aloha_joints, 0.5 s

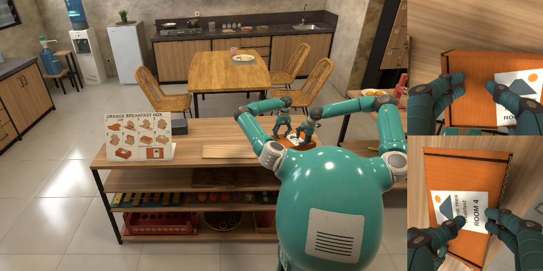R joints 140 37 -105 98 -85 52 56, 521 81 904, 30 22 -93, -76 -53 -37, 28, tips 0 -23 145, 12 22 146, -12 22 146. L joints 112 63 -77 91 -82 89 -13, 559 188 897, 0 0 -100, 41 -91 0, 28, tips 0 24 146, 12 -22 147, -12 -22 147. Torso joints 387. Base. Camera -889 245 1813, 80 25 -54, 26 -96 -6
[1.957, 1.102, -1.337, 1.588, -1.439, 1.555, -0.224, 0.23, 0.000, 0.024, 0.146, 0.012, -0.022, 0.147, -0.012, -0.022, 0.147, 2.441, 0.638, -1.824, 1.713, -1.477, 0.909, 0.975, 0.22, 0.000, -0.023, 0.145, 0.012, 0.022, 0.146, -0.012, 0.022, 0.146, 0.387, 0.000, 0.000, 0.000]

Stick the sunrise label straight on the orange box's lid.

[1.956, 1.102, -1.337, 1.586, -1.438, 1.554, -0.225, 0.23, 0.000, 0.023, 0.146, 0.012, -0.024, 0.147, -0.012, -0.022, 0.147, 2.446, 0.640, -1.840, 1.728, -1.484, 0.895, 0.989, 0.22, 0.000, -0.023, 0.145, 0.012, 0.022, 0.146, -0.012, 0.022, 0.146, 0.387, 0.000, 0.000, 0.000]
